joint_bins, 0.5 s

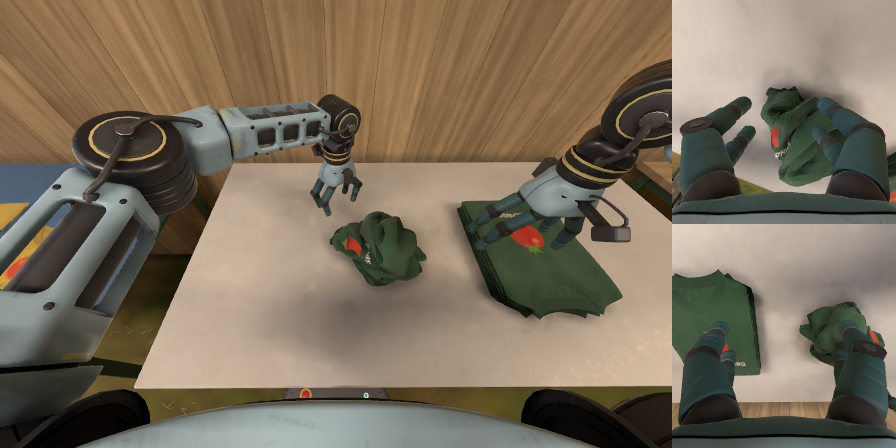R joints 143 82 -124 127 -73 101 135, 354 -316 260, 0 0 -100, 0 100 0, 112, tips 19 -66 131, 19 66 131, -19 66 131, -19 -66 131. L joints 100 3 -108 60 -73 80 2, 544 -4 151, 0 0 -100, 61 -79 0, 68, tips 19 42 131, 19 -42 131, -19 -42 131, -19 42 131. Torso joints 689. Base. Head 0 52. Camera 129 -2 582, 61 0 -79, 0 -100 0

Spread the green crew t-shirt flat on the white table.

128 128 128 128 128 128 128 255 128 128 128 128 128 128 128 128 128 128 128 128 127 126 128 126 128 128 129 161 128 128 128 128 128 128 128 128 128 128 128 128 128 128 128 128 128 128
